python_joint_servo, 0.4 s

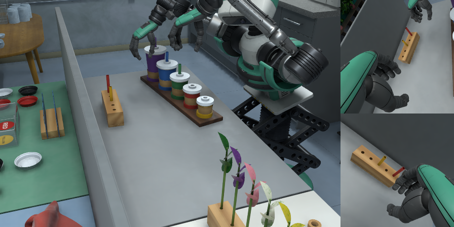R joints 135 41 -88 105 -98 86 -115, 570 -90 990, -2 3 -100, 100 0 -2, 30, tips 15 25 124, 21 69 125, 4 69 126, -12 69 121, -28 71 110. L joints 150 60 -86 97 117 -87 1, 499 204 1112, 1 0 -100, -71 70 0, 44, tips 15 -17 124, 21 -76 126, 4 -76 125, -12 -77 122, -28 -79 110. Torso joints 102. Base. Camera 922 1284 1495, -28 -83 -48, -95 32 0
right.servo_j([2.354, 0.716, -1.536, 1.829, -1.715, 1.505, -2.014])
right.gripper.move(0.030)
right.move_thumb(0.015, 0.025, 0.124)
right.move_index(0.021, 0.069, 0.125)
right.move_middle(0.004, 0.069, 0.126)
right.move_ring(-0.012, 0.069, 0.121)
right.move_little(-0.028, 0.071, 0.110)
left.servo_j([2.611, 1.046, -1.510, 1.686, 2.044, -1.523, 0.017])
left.gripper.move(0.044)
left.move_thumb(0.015, -0.017, 0.124)
left.move_index(0.021, -0.076, 0.126)
left.move_middle(0.004, -0.076, 0.125)
left.move_ring(-0.012, -0.077, 0.122)
left.move_little(-0.028, -0.079, 0.110)
torso.move(0.102)
base.move(0.000, 0.000, 0.000)

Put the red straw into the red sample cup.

right.servo_j([2.311, 0.534, -1.624, 1.448, -1.813, 1.458, -2.054])
right.move_thumb(0.015, 0.024, 0.124)
left.servo_j([2.615, 1.045, -1.507, 1.683, 2.046, -1.527, 0.018])
left.move_index(0.021, -0.077, 0.126)
torso.move(0.101)
